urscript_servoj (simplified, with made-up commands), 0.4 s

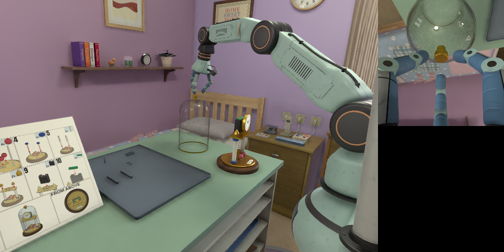R joints 15 46 42 2 73 -65, 694 -178 1161, 26 -5 -96, 62 77 13, 42, tips 0 -29 147, 25 14 146, -25 14 146. Torso joints 317. Base. Camera -68 681 1298, 66 -70 -27, -72 -69 3
servoj([0.2622, 0.7998, 0.7247, 0.0394, 1.2752, -1.1409])
rq_move(179)
set_thumb([0.000, -0.029, 0.147])
set_index([0.025, 0.014, 0.146])
set_middle([-0.025, 0.014, 0.146])
set_torso([0.317])
set_base([0.000, 0.000, 0.0000])

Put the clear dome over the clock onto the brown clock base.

servoj([0.2608, 0.8197, 0.7591, 0.0481, 1.2185, -1.1423])
rq_move(196)
set_thumb([0.000, -0.024, 0.146])
set_index([0.020, 0.012, 0.146])
set_middle([-0.021, 0.012, 0.146])
